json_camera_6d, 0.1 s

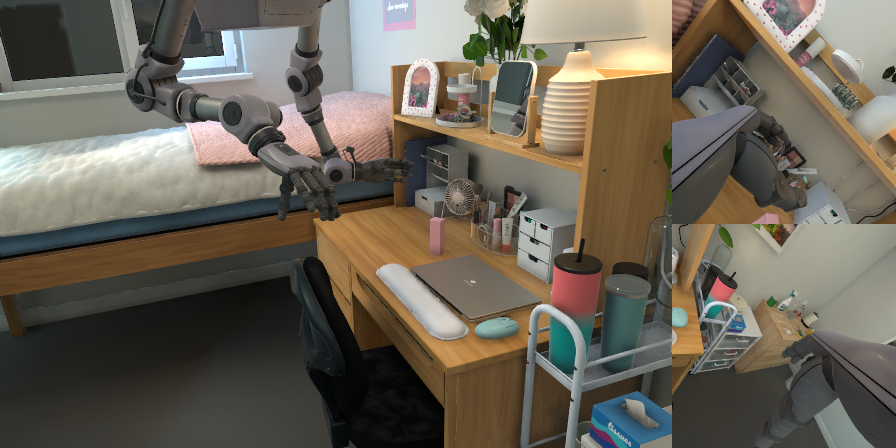R -54 -19 936, 13 98 14, 83 -2 -56, 96, tips 15 -12 123, 26 105 124, 5 106 125, -16 106 122, -40 102 103. L 219 -175 1641, 83 22 -51, -55 32 -77, 72, tips 15 -3 125, 24 -90 126, 5 -90 125, -15 -91 122, -37 -91 109. Base. Camera 1434, -6 -94 -34
{"right": {"position": [-0.054, -0.019, 0.936], "rotation": [0.550, -0.191, 0.813, 0.826, -0.024, -0.563], "gripper": 0.096, "thumb": [0.015, -0.012, 0.123], "index": [0.026, 0.105, 0.124], "middle": [0.005, 0.106, 0.125], "ring": [-0.016, 0.106, 0.122], "little": [-0.040, 0.102, 0.103]}, "left": {"position": [0.219, -0.175, 1.641], "rotation": [0.008, -0.921, -0.391, -0.554, 0.321, -0.768], "gripper": 0.072, "thumb": [0.015, -0.003, 0.125], "index": [0.024, -0.090, 0.126], "middle": [0.005, -0.090, 0.125], "ring": [-0.015, -0.091, 0.122], "little": [-0.037, -0.091, 0.109]}, "base": [0.000, 0.000, 0.000]}

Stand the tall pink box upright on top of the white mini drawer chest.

{"right": {"position": [-0.053, -0.019, 0.936], "rotation": [0.550, -0.189, 0.814, 0.826, -0.023, -0.563], "gripper": 0.096, "thumb": [0.015, -0.012, 0.123], "index": [0.026, 0.105, 0.124], "middle": [0.005, 0.106, 0.125], "ring": [-0.016, 0.106, 0.122], "little": [-0.040, 0.102, 0.103]}, "left": {"position": [0.219, -0.175, 1.641], "rotation": [0.008, -0.920, -0.391, -0.555, 0.321, -0.768], "gripper": 0.072, "thumb": [0.015, -0.003, 0.125], "index": [0.024, -0.090, 0.125], "middle": [0.005, -0.090, 0.125], "ring": [-0.015, -0.091, 0.122], "little": [-0.038, -0.091, 0.109]}, "base": [-0.010, 0.001, -0.063]}
